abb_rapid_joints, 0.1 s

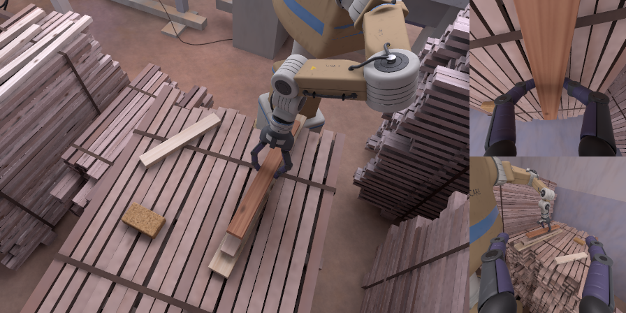R joints 30 62 -30 142 -29 15 155, 270 -73 1342, 8 99 -7, 98 -7 18, 126, tips 0 -74 146, 0 74 147. L joints 110 66 -128 122 -73 -27 99, 347 471 1094, 27 28 -92, -71 71 0, 38, tips 0 30 145, 0 -24 146. Torso joints 711. Camera 568 850 1874, -16 -49 -85, -95 31 0
T_ROB_R: MoveAbsJ [30.0,61.7,-30.4,141.9,-28.9,15.3,155.2], vmax, fine, tool0;
T_ROB_R: g_MoveTo 126.1;
T_ROB_R: Set_thumb [0.0,-74.4,146.1];
T_ROB_R: Set_index [0.0,73.6,146.7];
T_ROB_L: MoveAbsJ [109.7,66.4,-127.7,122.5,-72.8,-26.6,98.9], vmax, fine, tool0;
T_ROB_L: g_MoveTo 38.0;
T_ROB_L: Set_thumb [0.0,30.1,145.2];
T_ROB_L: Set_index [0.0,-24.5,145.9];
Set_torso [710.8];

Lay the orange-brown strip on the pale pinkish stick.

T_ROB_L: MoveAbsJ [108.5,66.0,-127.8,121.7,-71.7,-27.2,98.5], vmax, fine, tool0;
T_ROB_L: g_MoveTo 23.3;
T_ROB_L: Set_thumb [0.0,-1.2,132.5];
T_ROB_L: Set_index [0.0,17.9,123.8];
